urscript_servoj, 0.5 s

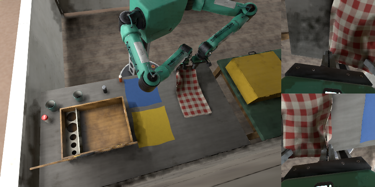R joints 82 18 -100 123 77 -84 127, 372 6 94, 0 0 -100, -34 -94 0, 4. L joints 94 40 -113 126 80 -72 68, 426 143 90, 0 0 -100, -33 -94 0, 3. Torso joints 646. Base. Camera 791 -681 1092, -35 30 -89, 56 83 6
servoj([1.4353, 0.3068, -1.7497, 2.1414, 1.3363, -1.4609, 2.2091]) # right
rq_move(245) # right
servoj([1.6326, 0.6937, -1.9695, 2.2059, 1.3919, -1.2536, 1.1909]) # left
rq_move(249) # left
set_torso([0.646])
set_base([0.000, 0.000, 0.0000])

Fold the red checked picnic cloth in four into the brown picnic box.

servoj([1.5843, 0.4360, -1.6247, 2.1314, 1.5219, -1.5431, 1.9829]) # right
rq_move(246) # right
servoj([1.7621, 0.6179, -1.8350, 2.1133, 1.5913, -1.3452, 1.1894]) # left
rq_move(248) # left
set_torso([0.648])
set_base([0.000, 0.000, 0.0001])
